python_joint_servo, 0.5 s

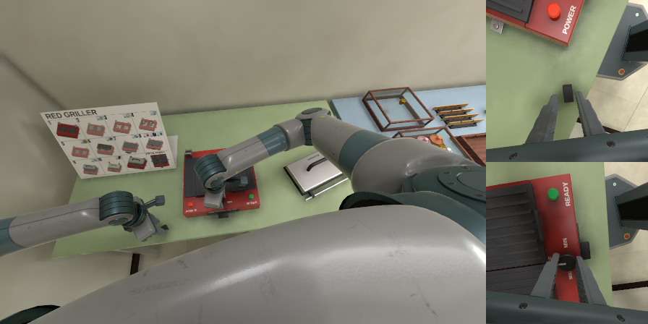R joints 52 19 -95 122 -129 95 41, 350 -10 82, 0 0 -100, -89 47 0, 30. L joints 53 52 -101 132 45 -77 15, 338 237 54, 0 0 -100, -95 -31 0, 34. Torso joints 933. Base. Camera 117 -19 780, 46 -16 -87, -32 -95 0
right.servo_j([0.916, 0.324, -1.651, 2.129, -2.252, 1.658, 0.712])
right.gripper.move(0.030)
left.servo_j([0.924, 0.911, -1.765, 2.299, 0.786, -1.350, 0.259])
left.gripper.move(0.034)
torso.move(0.933)
base.move(0.000, 0.000, 0.000)

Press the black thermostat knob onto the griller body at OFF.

right.servo_j([0.908, 0.326, -1.657, 2.117, -2.264, 1.648, 0.706])
right.gripper.move(0.000)
left.servo_j([0.924, 0.911, -1.765, 2.298, 0.787, -1.350, 0.259])
